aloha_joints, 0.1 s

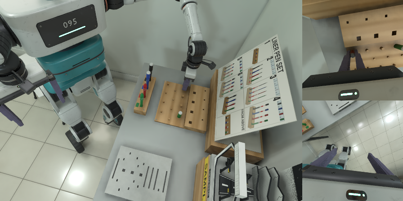R joints -17 133 38 133 -50 73 -123, 297 -224 261, 0 0 -100, 0 -100 0, 128. L joints 96 69 -116 100 -92 69 -114, 431 399 28, 0 0 -100, 58 -82 0, 18. Torso joints 367. Base. Camera 747 -195 817, -38 41 -83, 66 75 7
[1.671, 1.199, -2.032, 1.737, -1.598, 1.202, -1.993, 0.14, -0.291, 2.314, 0.658, 2.323, -0.875, 1.272, -2.139, 1.00, 0.367, 0.000, 0.000, 0.000]

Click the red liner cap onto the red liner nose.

[1.691, 1.210, -2.020, 1.750, -1.591, 1.232, -1.994, 0.00, -0.290, 2.313, 0.658, 2.325, -0.875, 1.272, -2.138, 1.00, 0.367, 0.000, 0.000, 0.000]
